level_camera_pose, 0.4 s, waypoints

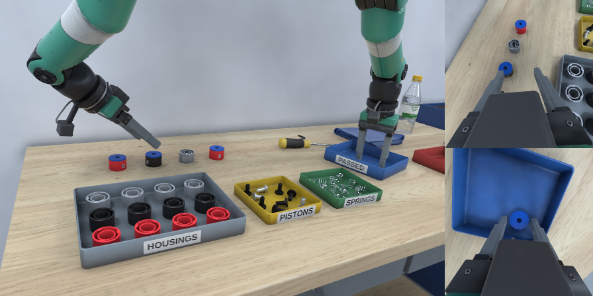R 412 305 799, 9 99 10, 77 0 -64, 47. L -152 241 687, 52 69 50, 69 0 -72, 60. Base. Camera 328, 3 34 94, 100 -7 0
R603576450509599510577500436047 L462560422552569550569500428060 B500500500

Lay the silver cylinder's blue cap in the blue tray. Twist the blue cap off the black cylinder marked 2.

R600562452524592532580500440047
